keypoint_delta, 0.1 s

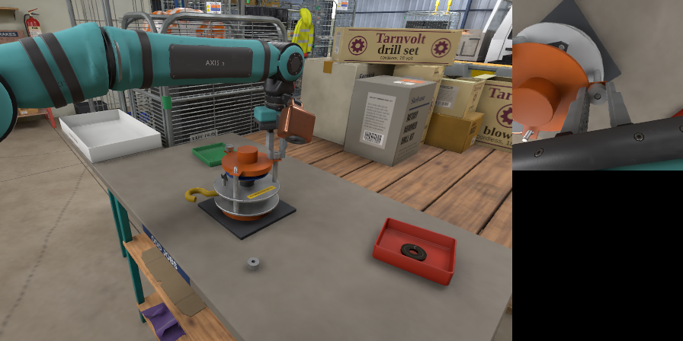R 58 292 708, 0 100 0, 94 0 33, 23. Base. Camera 454, 1 43 90, 100 -2 0

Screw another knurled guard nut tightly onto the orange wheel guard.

R500499500483501496515501506 B500500500
